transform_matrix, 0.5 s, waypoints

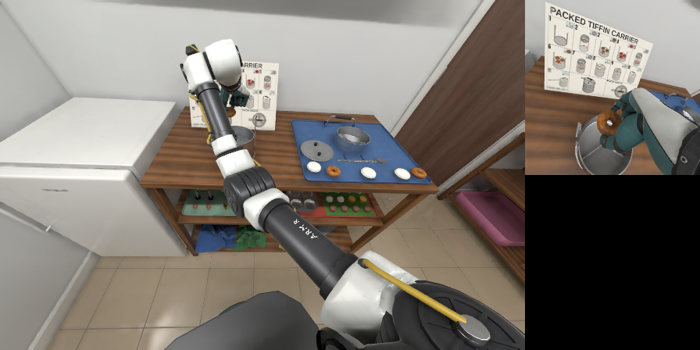R 719 -193 196, 19 18 -97, 69 -72 0, 32, tips 15 14 124, 15 78 126, 6 44 67, -10 42 59, -22 41 54. Base. Head -25 40. Camera 137 -38 507, 60 -32 -73, -42 -91 6
matrix: 0.698 0.691 0.186 0.719 0.667 -0.723 0.183 -0.193 0.261 -0.004 -0.965 0.196; gripper: 0.032; thumb: 0.015 0.014 0.124; index: 0.015 0.078 0.126; middle: 0.006 0.044 0.067; ring: -0.010 0.042 0.059; little: -0.022 0.041 0.054
base: 0.000 0.000 0.000
head: -0.439 0.699

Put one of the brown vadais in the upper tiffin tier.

matrix: 0.745 0.636 0.203 0.728 0.614 -0.772 0.167 -0.184 0.262 0.001 -0.965 0.140; gripper: 0.017; thumb: 0.016 0.020 0.123; index: 0.016 0.073 0.125; ring: -0.011 0.042 0.059; little: -0.021 0.041 0.054
